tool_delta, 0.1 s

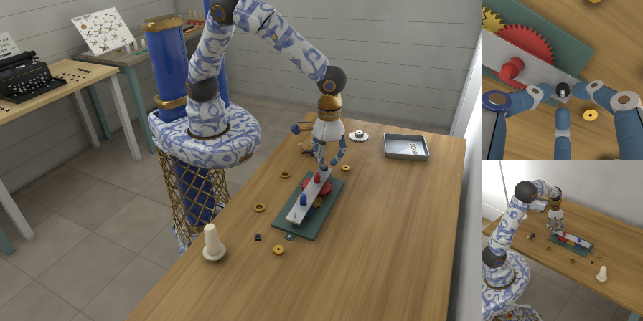R 201 587 817, 0 100 0, 51 0 86, 27, tips 0 -21 146, 19 10 147, -19 11 147. Base. Camera 1504, -5 57 82, 100 8 0

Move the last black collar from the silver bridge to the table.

R501500511500500500496t500502501i497499500m503498500 B500500500
